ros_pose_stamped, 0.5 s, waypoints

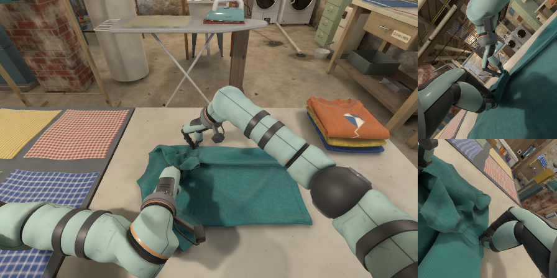R 643 49 15, 0 0 -100, 34 94 0, 0, tips 10 35 104, 15 39 104, 4 39 105. L 504 80 38, 55 0 -84, -84 0 -55, 0, tips 11 -32 105, 14 -43 106, 4 -41 105. Base. Head 0 28. Camera 225 1 451, 72 0 -70, 0 -100 0
right_pose: {position: {x: 0.6431, y: 0.0488, z: 0.0146}, orientation: {x: -0.171, y: -0.985, z: -0.002, w: 0.001}}
right_gripper: {position: 0.0000}
right_thumb: {thumb_x: 0.0101, thumb_y: 0.0350, thumb_z: 0.1039}
right_index: {index_x: 0.0149, index_y: 0.0392, index_z: 0.1042}
right_middle: {middle_x: 0.0041, middle_y: 0.0392, middle_z: 0.1049}
left_pose: {position: {x: 0.5036, y: 0.0804, z: 0.0375}, orientation: {x: -0.678, y: 0.677, z: -0.202, w: 0.203}}
left_gripper: {position: 0.0000}
left_thumb: {thumb_x: 0.0113, thumb_y: -0.0319, thumb_z: 0.1050}
left_index: {index_x: 0.0144, index_y: -0.0433, index_z: 0.1056}
left_middle: {middle_x: 0.0035, middle_y: -0.0413, middle_z: 0.1052}
base: {forward: 0.0000, left: 0.0000, turn_left: 0.000}
head: {pan: 0.000, tilt: 0.497}

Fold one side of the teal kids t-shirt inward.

right_pose: {position: {x: 0.6434, y: 0.0483, z: 0.0128}, orientation: {x: -0.171, y: -0.985, z: -0.001, w: 0.001}}
right_gripper: {position: 0.0003}
right_thumb: {thumb_x: 0.0143, thumb_y: 0.0503, thumb_z: 0.0979}
right_index: {index_x: 0.0166, index_y: 0.0284, index_z: 0.1001}
right_middle: {middle_x: 0.0038, middle_y: 0.0355, middle_z: 0.1028}
left_pose: {position: {x: 0.5026, y: 0.0806, z: 0.0340}, orientation: {x: -0.678, y: 0.677, z: -0.201, w: 0.203}}
left_thumb: {thumb_x: 0.0145, thumb_y: -0.0505, thumb_z: 0.0980}
left_index: {index_x: 0.0160, index_y: -0.0307, index_z: 0.1008}
left_middle: {middle_x: 0.0043, middle_y: -0.0358, middle_z: 0.1026}
base: {forward: 0.0000, left: -0.0001, turn_left: 0.000}
